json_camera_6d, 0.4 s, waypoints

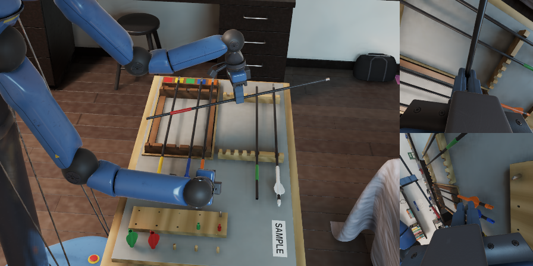R 29 147 1612, 15 -3 99, -9 100 5, 8. L 137 -120 1894, 13 81 57, 18 55 -82, 8. Base. Camera 1229, 1 -79 -61
{"right": {"position": [0.029, 0.147, 1.612], "rotation": [0.984, 0.092, -0.151, -0.086, 0.995, 0.048], "gripper": 0.008}, "left": {"position": [0.137, -0.120, 1.894], "rotation": [0.975, -0.212, 0.072, 0.180, 0.551, -0.815], "gripper": 0.008}, "base": [0.000, 0.000, 0.000]}

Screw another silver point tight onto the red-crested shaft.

{"right": {"position": [0.038, 0.124, 1.608], "rotation": [0.977, 0.127, -0.174, -0.059, 0.936, 0.347], "gripper": 0.000}, "left": {"position": [0.138, -0.120, 1.894], "rotation": [0.870, 0.185, -0.457, -0.476, 0.556, -0.681], "gripper": 0.000}, "base": [0.000, 0.000, 0.000]}
